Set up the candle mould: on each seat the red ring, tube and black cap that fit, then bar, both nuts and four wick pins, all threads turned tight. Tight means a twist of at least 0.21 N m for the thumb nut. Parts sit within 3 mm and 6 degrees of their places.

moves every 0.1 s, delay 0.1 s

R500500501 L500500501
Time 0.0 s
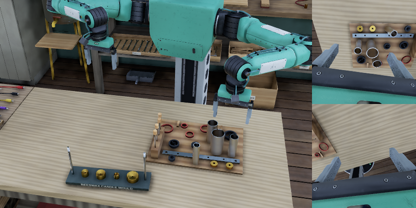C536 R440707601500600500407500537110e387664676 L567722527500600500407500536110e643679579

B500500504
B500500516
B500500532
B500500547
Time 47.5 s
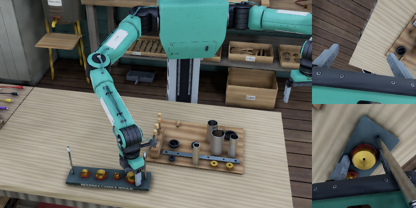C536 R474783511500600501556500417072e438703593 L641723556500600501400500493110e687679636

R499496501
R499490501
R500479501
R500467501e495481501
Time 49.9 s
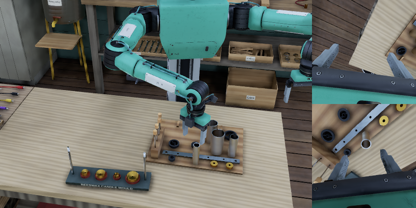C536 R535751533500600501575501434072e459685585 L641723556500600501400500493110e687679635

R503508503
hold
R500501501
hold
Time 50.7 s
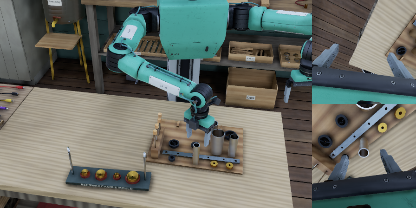C536 R538755533500600501576500435072e461687584 L641722556500600501400500493110e687679635

R498510500
R499513500
R499515501
R499517501
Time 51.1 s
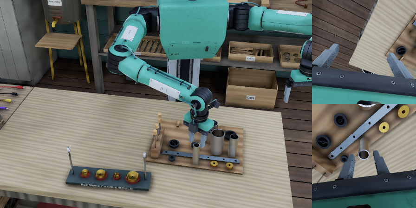C536 R538759533500600501576501435042e462689584 L641723556500600501400500493110e687679635

R499516501
R500513501
R500509501
R499505501
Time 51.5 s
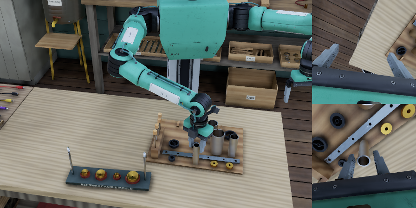C536 R538765533500600501576501435042e462693584 L641723556500600501400500493110e687679635

hold
hold
hold
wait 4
R499500501500501500460
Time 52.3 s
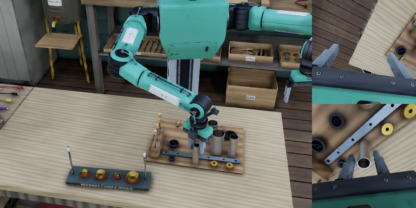C536 R537767533500600501576501435042e462694584 L641723556500600501400500493110e687679635

hold
R499500501500500500500
hold
R499496501
R498490500e500491499
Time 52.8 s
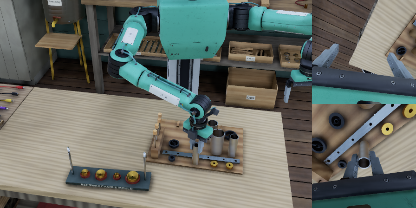C536 R537767533500600501576501434026e462694584 L641723556500600501400500493110e687679635

R491483498
R480479496
R467477493
R457477490
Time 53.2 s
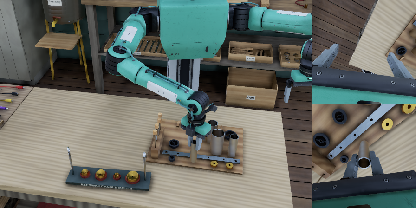C536 R534761532500600501576501434026e459690585 L641723556500600501400500493110e687679635

R453479489e469489510
R451480489e471488510
R451482488
R450484488
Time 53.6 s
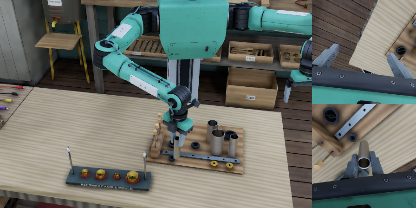C536 R515752527500600501576501435026e446685589 L641722556500600501400500493110e687679635

R449486488
R448488488e477496511
R448490487e480495511
R449492487e482496511
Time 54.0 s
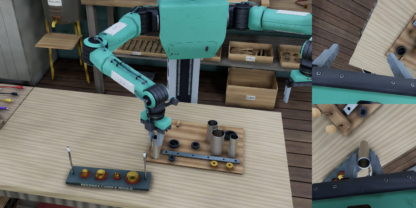C536 R494746522500600501576501435026e435683593 L641722556500600501400500493110e687679636

R449496488
R448498488
R451505488
R456513489
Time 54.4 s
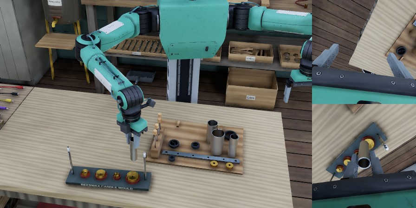C536 R472744516500600501576501435026e428683597 L641722556500600501400500493110e687679636

R467521492e496510502
R480524496e498510501
R491522499e500510500
R497517500e501508500
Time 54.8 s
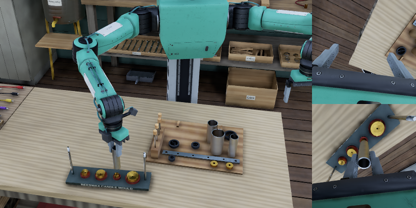C536 R458752513500600501576501434026e426687599 L641722555500600501400500493110e687679635

R500510500e503504498
hold
hold
hold
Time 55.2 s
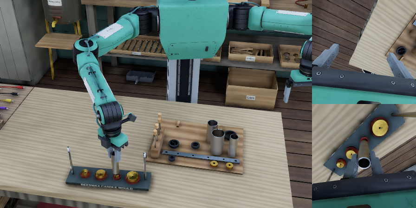C536 R457757512500600501576501434026e426689598 L641723556500600501400500493110e687679635

hold
R500503502
R501505502
R501506502
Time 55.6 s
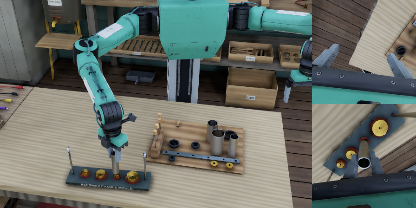C536 R457757512500600501576501434026e426689598 L641722556500600501400500493110e687679635

R501505501
R500506501
R500505501
R500506501
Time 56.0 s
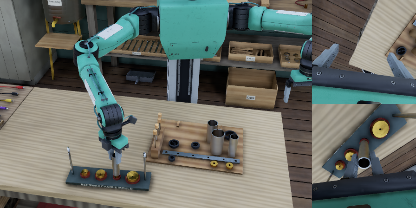C536 R458760513500600501576501434026e426691598 L641722556500600501400500493110e687679635

R500506501
R500506501
R500506501
hold
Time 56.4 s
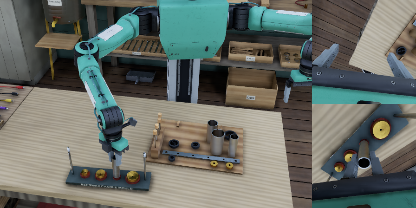C536 R458763513500600501576501434026e426692598 L641722556500600501400500493110e687679635

hold
hold
R500501501499500500533
hold
hold
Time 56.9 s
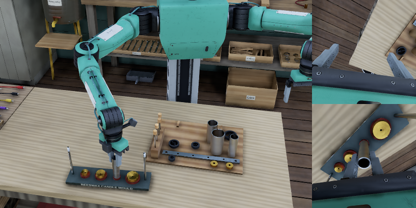C536 R458763513499600500576501434026e426692598 L641722556500600501400500493110e687679635

hold
hold
hold
hold
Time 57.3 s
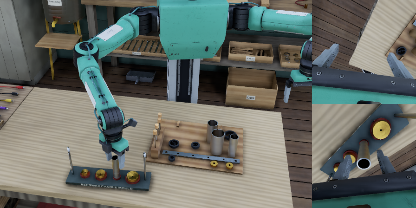C536 R458763512499600500576501434059e426693598 L641723555500600501400500493110e687679635

hold
R499497501
R499493501
R500486501
R501478501
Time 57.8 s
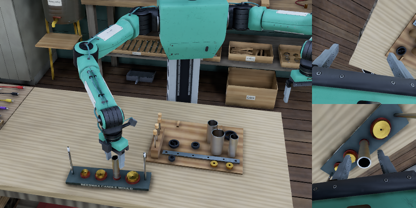C536 R457762513499600500576500434059e425692599 L641722555500600501400500493110e687679635

R508472506500499500500e498485502
R522470514e497483503
R535475521501499500500e499485502
R543483525501498500500e501489501
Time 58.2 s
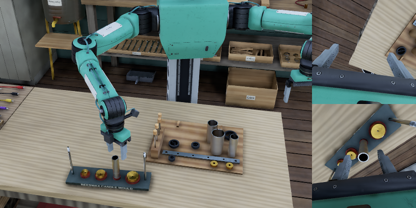C536 R462752515499600500576500435059e424687600 L641722555500600501400500493110e687679635

R547489527
R548494528500498500500
R548496527
R549497527500498499500
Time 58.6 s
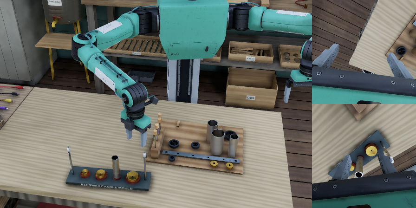C536 R481746525499600500578501437059e425683599 L641722556500600501400500493110e687679635

R549499528501498499500e515495491
R548500528
R548500528500498500500
R548502528
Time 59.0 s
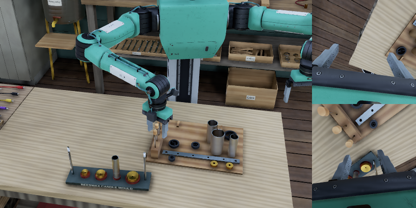C536 R501745537500600501579501439059e430681596 L641722555500600501400500493110e687679635

R549503527501498499500e524500488
R548503527501498499500e526498488
R548503527500498500500e528500488
R548504528500498500500e531500488
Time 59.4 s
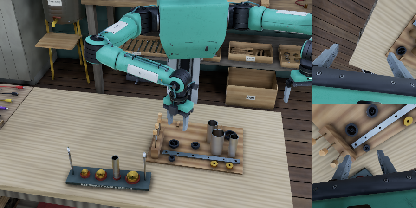C536 R521746548500600501581501441059e440681591 L641722555500600501400500493110e687679635

R548506528
R547506527500498500500
R545507526
R540506523500498499500e534502492
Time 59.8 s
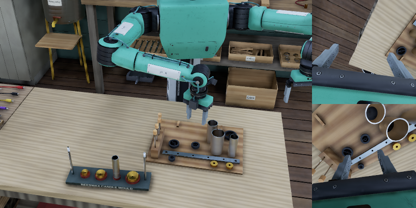C536 R541749559499600501582501443059e454682586 L641723556500600501400500493110e687679635

R533507519
R525508515
R516509510
R507507505
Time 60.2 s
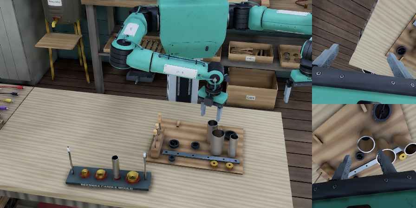C536 R556752567500600501583501445059e466683584 L641723556500600501400500493110e687679635

R501505502
hold
R499501501
hold
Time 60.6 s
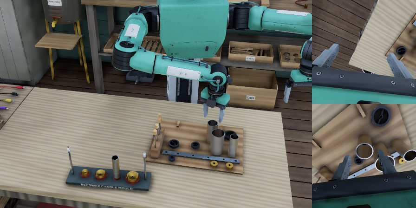C536 R558754568500600501583500445059e467684584 L641723556500600501400500493110e687679635

hold
R500504501500499500500
R500509501
R500516501
R500520500
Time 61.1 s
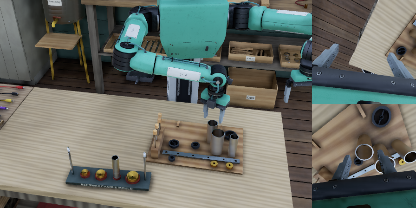C536 R558756568500600501584500445059e468686583 L641723556500600501400500493110e687679635

R500521500
R499519501
R499514501e503506499
R499510501e503502499
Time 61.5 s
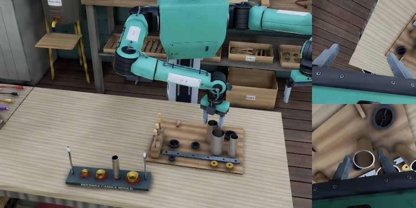C536 R558764568500600501584501445059e469691583 L641723556500600501400500493110e687679635

hold
R500501501500500500500
hold
hold
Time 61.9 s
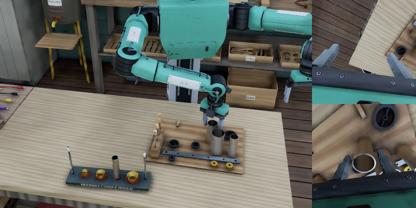C536 R558767568500600501584501445059e469691583 L641723556500600501400500493110e687679635

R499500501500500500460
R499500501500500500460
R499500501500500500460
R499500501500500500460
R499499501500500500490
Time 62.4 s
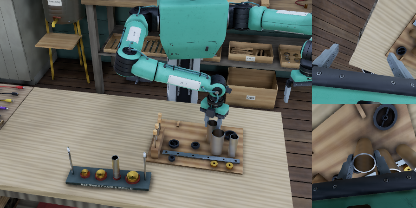C536 R558767568500600501584501445044e469691583 L641723556500600501400500493110e687679635

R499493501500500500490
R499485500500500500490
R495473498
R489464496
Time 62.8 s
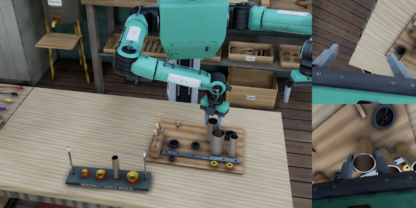C536 R558763568500600501584501445044e469690583 L641723556500600501400500493110e687679635

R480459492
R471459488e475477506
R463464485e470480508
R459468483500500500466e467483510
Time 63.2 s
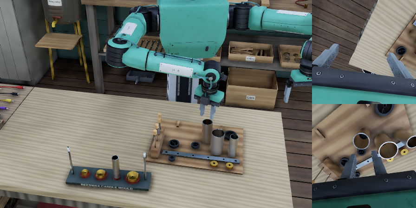C536 R549746564500600501584501445034e461682585 L641722556500600501400500493110e687679635

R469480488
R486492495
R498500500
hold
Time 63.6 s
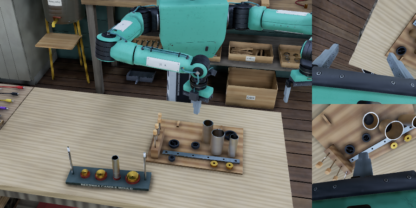C536 R539739559500600501584501445000e451677588 L641722556500600501400500493110e687679636

R501500502500500500540
R505500505500499500540
R511505508500497500540
R518512511500495500540
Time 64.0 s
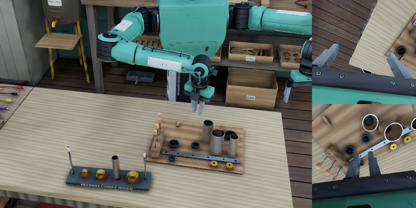C536 R540739560500600501584501446030e452677588 L641722556500600501400500493110e687679635

R522519513500494500500
R523522515500494500500
R520523514500495500500
R516520511499496500500e516509496
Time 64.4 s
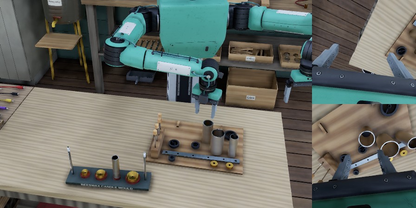C536 R550747565499600502588501453059e459681585 L641723556500600501400500493110e687679635

R511516507499497499500e509505498
R505512503500498499500
R500508502
R500504501
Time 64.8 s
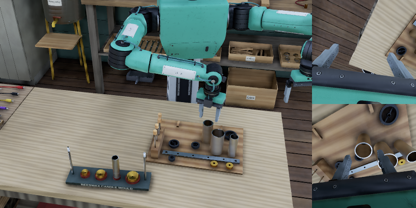C536 R553754568500600501590501457059e463684584 L641723556500600501400500493110e687679635

hold
hold
hold
R498504501
R498508502
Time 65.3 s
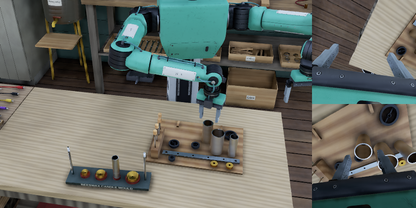C536 R554754568500600501590501457059e464684584 L641723556500600501400500493110e687679635

R498515502
R499519502499500500500
R499521501
R500518501
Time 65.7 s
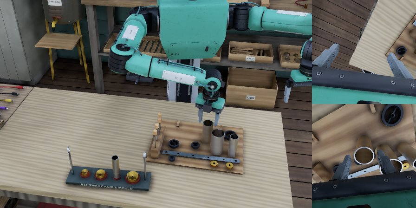C536 R553761568500600501590500457059e463688584 L641723556500600501400500493110e687679635

R499514501
R499510501
R499505501
hold
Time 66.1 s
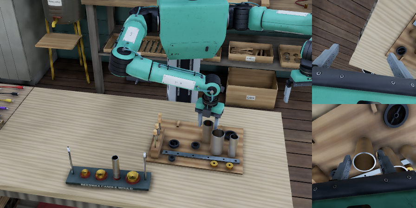C536 R553766568500600501590500457059e464691584 L641723556500600501400500493110e687679635

hold
R500500500500500500460
R500500500500500500460
R499500501500500500460
R499500501500500500490
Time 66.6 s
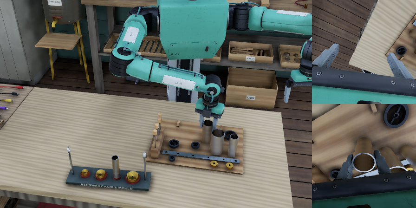C536 R553767568500600501590501457045e464692584 L641723556500600501400500493110e687679635

R499499501500500500490
R499493501500500500490
R499485501
R495473499e496484501
R490464497e489477503
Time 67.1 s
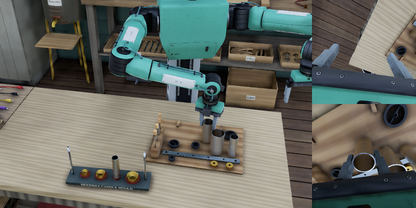C536 R553764568500600501590501457045e464690584 L641723555500600501400500493110e687679635

R481458492e482476505
R473458488e476479507
R466461485e471482509
R461467483e468486511
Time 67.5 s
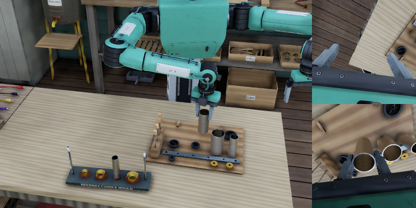C536 R546748564500600501590500457045e457681586 L641722556500600501400500493110e687679635

R457472481e469487512
R455475480
R454479480
R453481479
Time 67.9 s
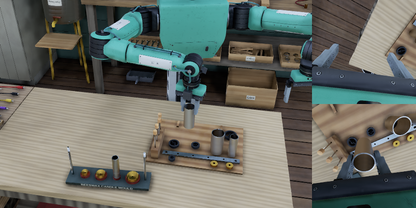C536 R529735556500600501590500457045e443675591 L641723556500600501400500493110e687679635

R452484478
R452486478e475497514
R451489478e477497514
R451491478e480497513
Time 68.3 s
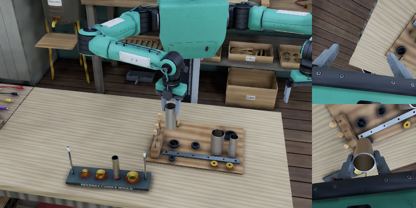C536 R509728547500600501590500457045e431674597 L641723556500600501400500493110e687679636

R451493477
R451494477
R451497478
R450499478e488503508
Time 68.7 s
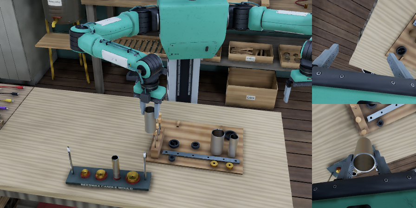C536 R489725537500600501590500457045e423674602 L641722556500600501400500493110e687679635

R450502478e490502507
R451503477e493503505
R452507477e495507503
R452511478e497508501
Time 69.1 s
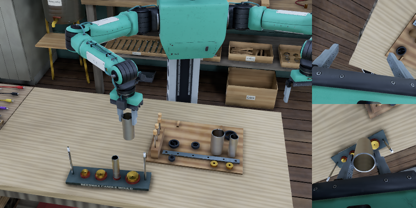C536 R468726527500600501590500457045e418676605 L641722556500600501400500493110e687679635

R454517479e499507500
R457523480
R465531483
R474538487
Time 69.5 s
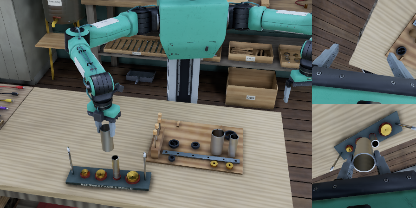C536 R449733518500600501590500457045e418679605 L641722556500600501400500493110e687679635

R486539494
R495535498
R500528501
R501523501
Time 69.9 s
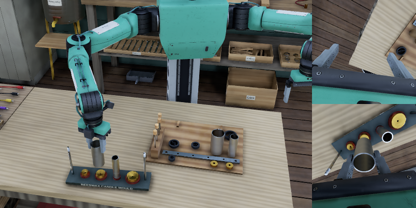C536 R441748514500600501590501457045e418687604 L641722555500600501400500493110e687679635

R501516501e503504497
R501511501
hold
hold
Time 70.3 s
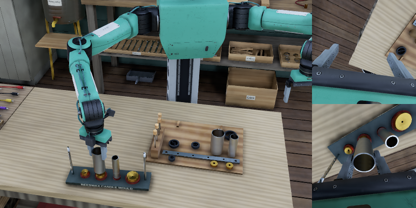C536 R442756514500600501590501457045e419690603 L641722555500600501400500493110e687679635

hold
R500502501
R500505501
R500507501
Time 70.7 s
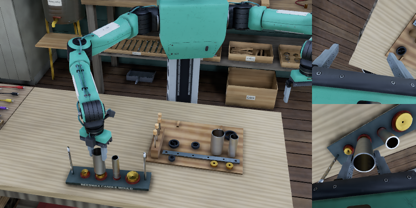C536 R442757514500600501590501457045e419690604 L641722556500600501400500493110e687679636

R500506501499500499500
R500506501
R500506502
R500506501
